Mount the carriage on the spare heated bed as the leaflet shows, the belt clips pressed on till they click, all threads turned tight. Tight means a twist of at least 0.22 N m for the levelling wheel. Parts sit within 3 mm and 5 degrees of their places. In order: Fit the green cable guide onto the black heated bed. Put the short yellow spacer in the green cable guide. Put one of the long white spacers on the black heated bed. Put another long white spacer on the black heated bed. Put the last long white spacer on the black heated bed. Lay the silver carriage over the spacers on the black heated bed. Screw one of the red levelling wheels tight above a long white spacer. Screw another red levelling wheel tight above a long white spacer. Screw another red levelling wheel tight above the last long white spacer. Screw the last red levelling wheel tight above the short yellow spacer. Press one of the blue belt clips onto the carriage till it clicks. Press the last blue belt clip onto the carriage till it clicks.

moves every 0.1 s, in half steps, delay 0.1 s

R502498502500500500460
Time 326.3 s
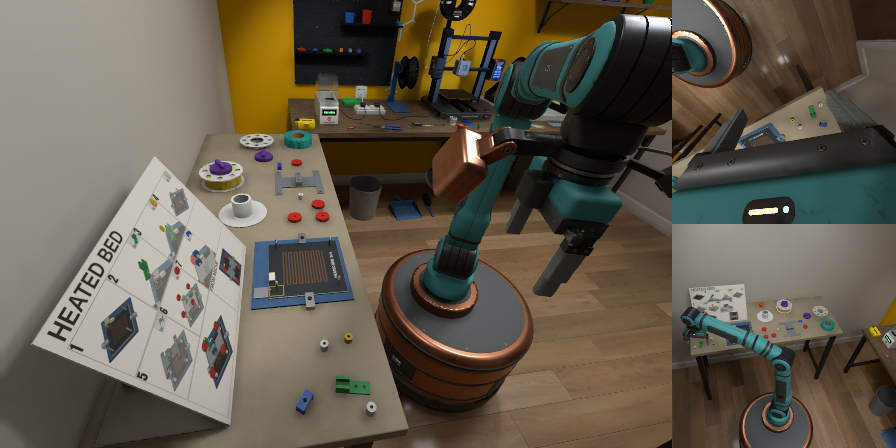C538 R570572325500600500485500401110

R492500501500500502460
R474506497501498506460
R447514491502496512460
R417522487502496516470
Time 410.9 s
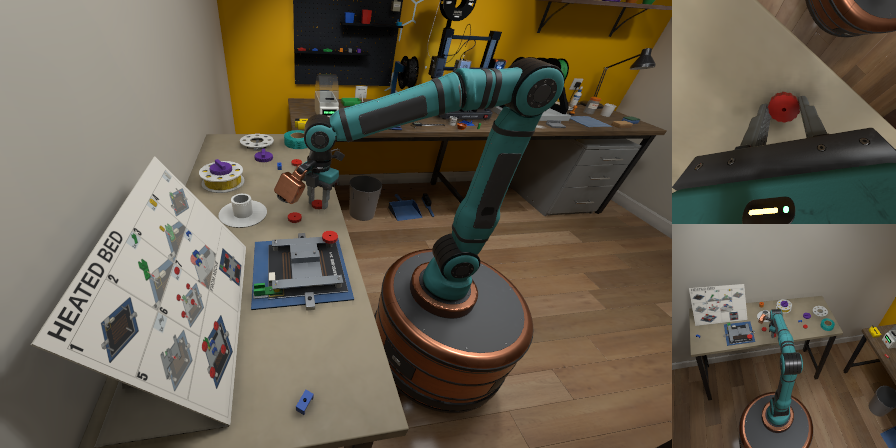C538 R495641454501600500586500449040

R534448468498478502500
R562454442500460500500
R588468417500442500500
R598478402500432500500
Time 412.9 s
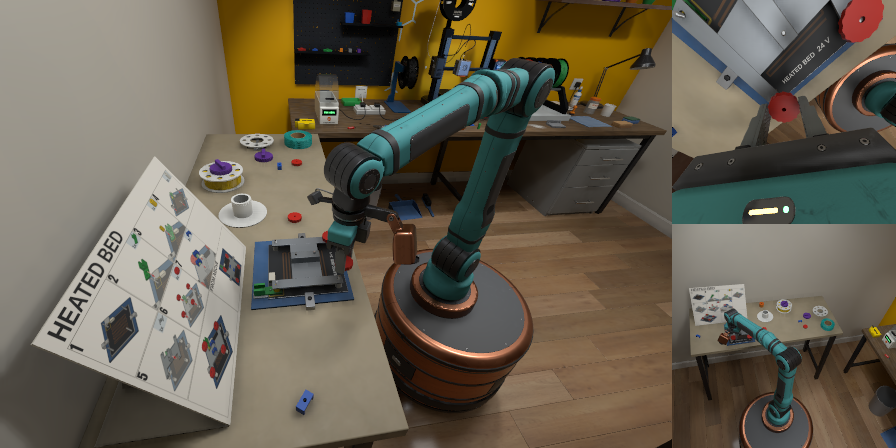C538 R512626373500600500533500594040

R495520489500492500500
R500512498
hold
hold
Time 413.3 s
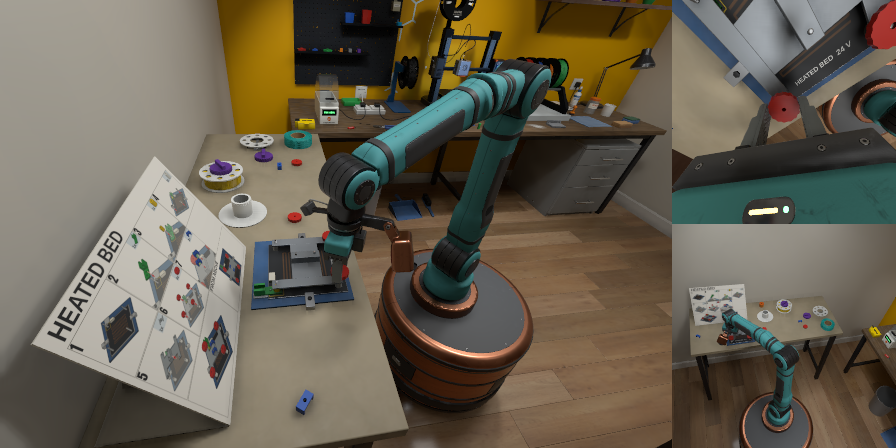C538 R510629370500600500528500596040

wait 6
R502498502
R501500504
R501502504
R502506502
R502508502
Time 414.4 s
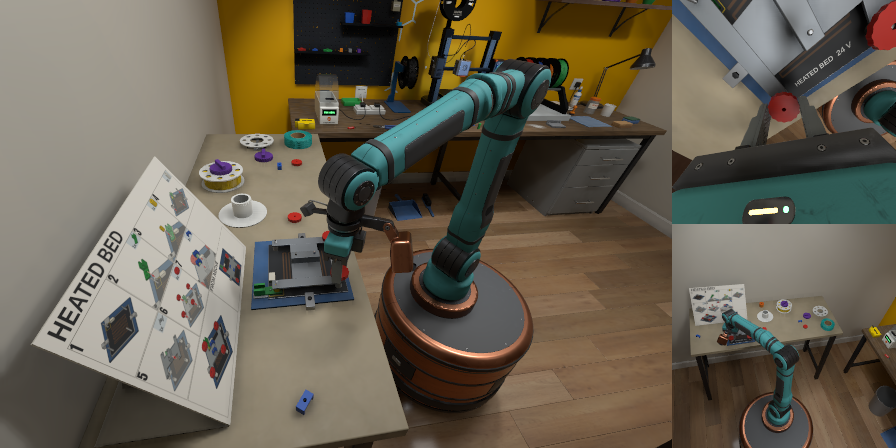C538 R510630370500600500528500596040

R502508500
R502508502
R502508500
R502506502
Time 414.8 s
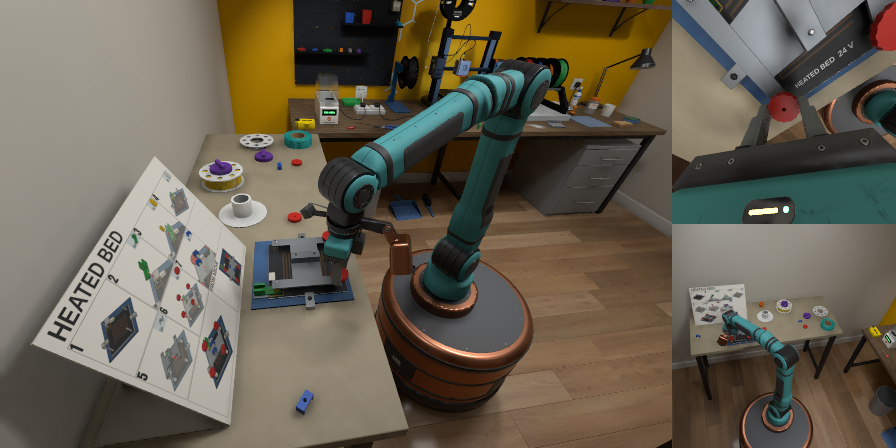C538 R510632370500600500528500596040

hold
R502496502
hold
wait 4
R502498502498530502507
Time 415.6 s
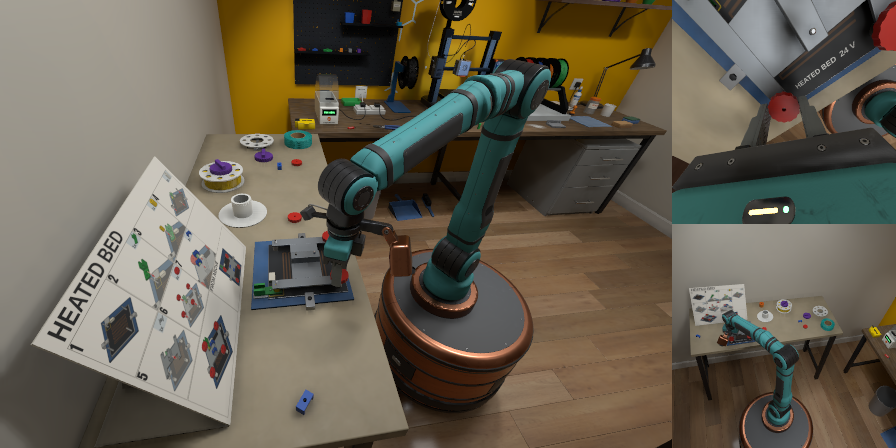C538 R510632370500600501528499596040

R502498502498562502500
R502496502500592500500
R502496502500606500500
R502496502500612500500
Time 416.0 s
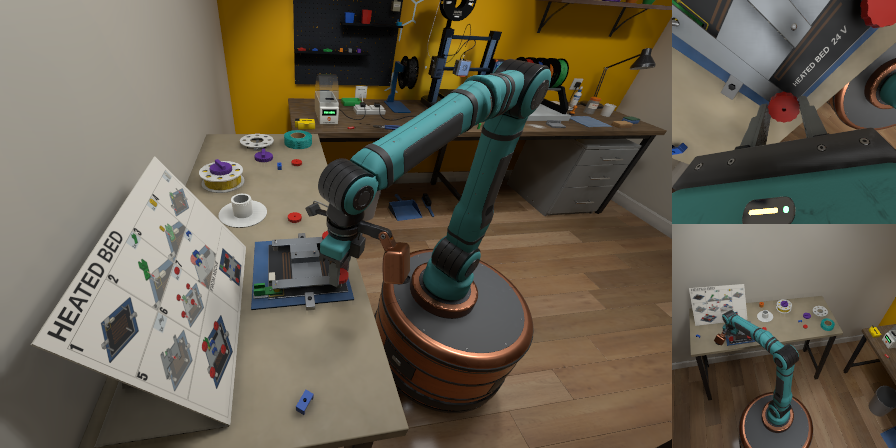C538 R510632370500600500546500589040

R502496502500614502500
R502496502500610502500
R503496504500600500512
R510498519500570500500
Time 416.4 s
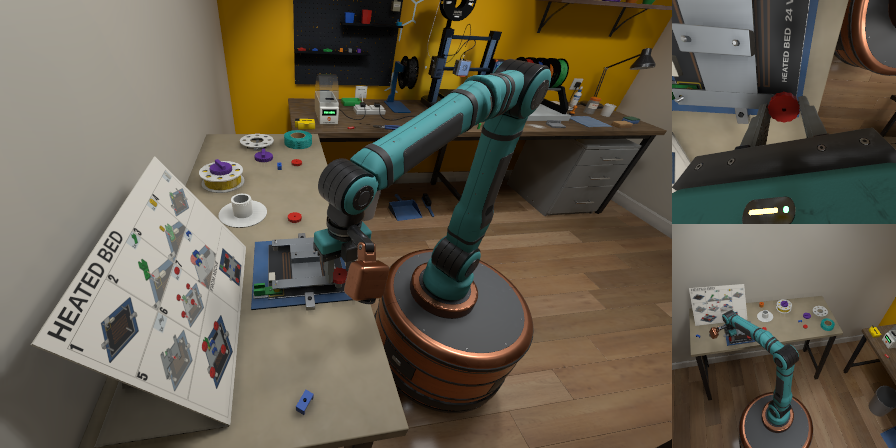C538 R510632370500600500593500537040

R518498535
R526498544
R535496541
R546496530
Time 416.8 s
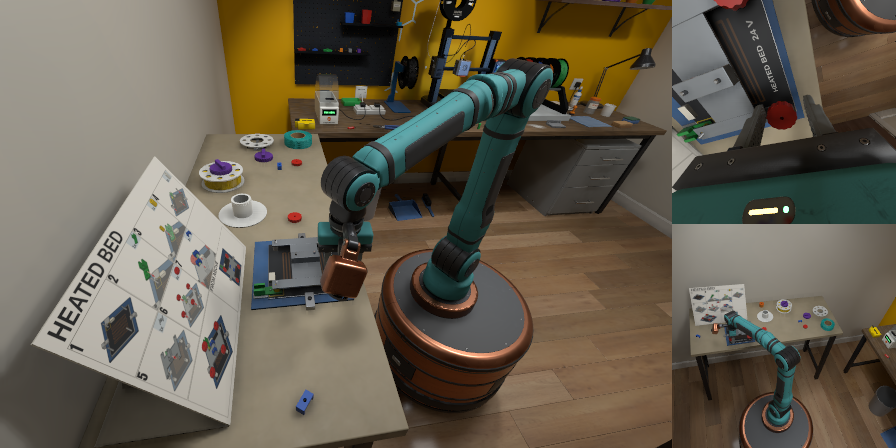C538 R512632374500600500600500507054

R554496515
R557496496
R551496479
R539498465
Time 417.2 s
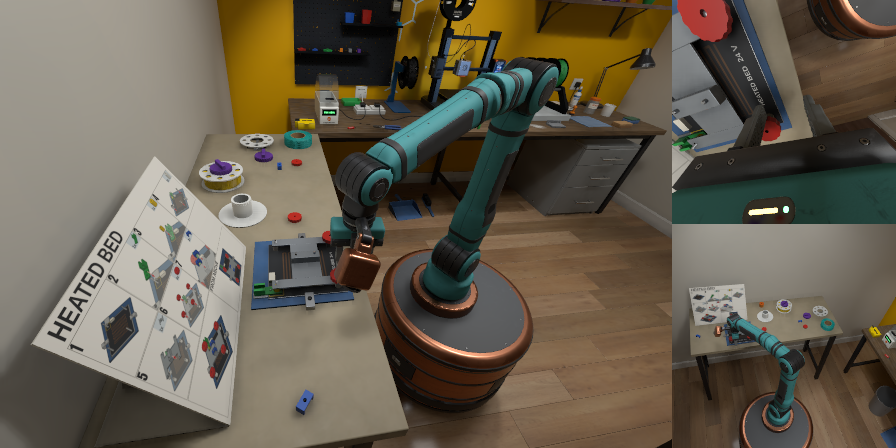C538 R519633378500600500600500507052

R524498453
R511498445
R499498443
R487498450
